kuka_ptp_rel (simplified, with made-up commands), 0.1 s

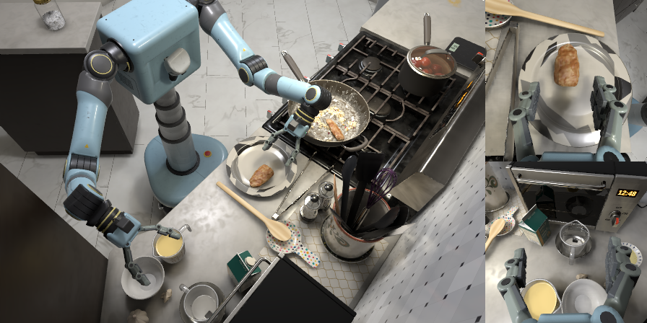R joints 56 50 80 60 -78 163, 662 -531 203, 84 16 -51, 20 -98 3, 104. L joints 72 -12 47 42 -105 120, 641 -42 73, -8 -71 -70, -99 -1 12, 74. Torso joints 356. Camera 965 -594 1036, -35 41 -85, 76 65 0

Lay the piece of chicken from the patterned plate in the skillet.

; hold
